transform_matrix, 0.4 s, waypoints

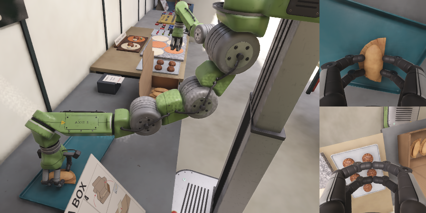R 403 -545 193, 0 14 -99, 2 99 14, 0, tips 19 -7 130, 18 6 131, -18 6 130, -18 -7 130. L 557 427 12, 0 0 -100, -32 95 0, 35, tips 18 27 133, 18 -24 132, -18 -24 132, -18 25 132. Base. Camera 95 776 697, 23 -78 -58, -94 -32 7
right matrix: -1.000 0.022 -0.001 0.403 0.022 0.991 0.136 -0.545 0.004 0.136 -0.991 0.193; gripper: 0.000; thumb: 0.019 -0.007 0.130; index: 0.018 0.006 0.131; middle: -0.018 0.006 0.130; ring: -0.018 -0.007 0.130
left matrix: -0.947 -0.322 0.000 0.557 -0.322 0.947 0.002 0.427 0.000 0.002 -1.000 0.012; gripper: 0.035; thumb: 0.018 0.027 0.133; index: 0.018 -0.024 0.132; middle: -0.018 -0.024 0.132; ring: -0.018 0.025 0.132
base: 0.000 0.000 0.000

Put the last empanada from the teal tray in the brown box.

right matrix: -1.000 0.023 -0.002 0.404 0.022 0.990 0.136 -0.545 0.005 0.136 -0.991 0.193; thumb: 0.019 -0.006 0.129; index: 0.018 0.003 0.129; middle: -0.018 0.003 0.129; ring: -0.018 -0.005 0.129
left matrix: -0.948 -0.318 0.002 0.558 -0.318 0.948 -0.005 0.426 -0.001 -0.005 -1.000 0.018; gripper: 0.062; thumb: 0.018 0.039 0.141; index: 0.018 -0.039 0.140; middle: -0.018 -0.039 0.140; ring: -0.018 0.039 0.140
